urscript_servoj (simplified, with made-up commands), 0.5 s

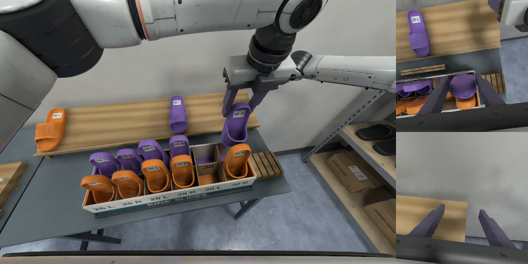R joints 100 39 -116 77 -113 34 -130, 734 -247 184, 72 11 -68, 14 -99 -1, 84. L joints 108 -11 -93 70 95 -91 89, 469 -115 268, 24 5 -97, 17 -99 0, 63. Torso joints 388. Base. Head 0 50. Camera 146 0 553, 64 0 -77, 0 -100 0
right: servoj([1.7378, 0.6780, -2.0230, 1.3425, -1.9669, 0.5923, -2.2775])
right: rq_move(88)
left: servoj([1.8922, -0.1840, -1.6153, 1.2140, 1.6546, -1.5883, 1.5620])
left: rq_move(129)
set_torso([0.388])
set_base([0.000, 0.000, 0.0000])
set_head([0.0013, 0.8727])

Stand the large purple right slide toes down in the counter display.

right: servoj([1.7399, 0.6790, -2.0227, 1.3438, -1.9650, 0.5937, -2.2789])
left: servoj([1.7665, -0.1883, -1.7206, 1.2450, 1.5801, -1.4812, 1.6086])
left: rq_move(131)
set_torso([0.387])
set_base([0.000, 0.000, -0.0005])
set_head([0.0024, 0.8731])
